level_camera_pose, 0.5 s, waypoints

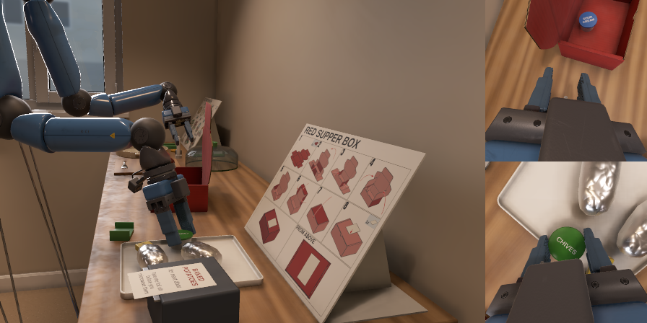R -119 324 822, 35 93 -14, -36 -1 -93, 53. L -197 203 1410, 38 70 -61, -92 20 -34, 40. Base. Camera 359, 1 19 98, 100 -4 0
R470581456535593486464499407053 L451551603538570439408520466040 B500500500

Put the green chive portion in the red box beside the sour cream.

R465564475536593490474499404050 L451551602538570439408520466040
